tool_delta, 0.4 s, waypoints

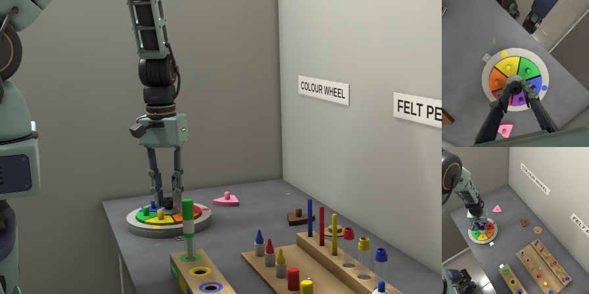R -135 376 1292, 1 100 2, -95 0 31, 30. Base. Camera 1239, -1 20 98, 100 5 0

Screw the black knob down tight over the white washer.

R501499502500500602471 B500500500
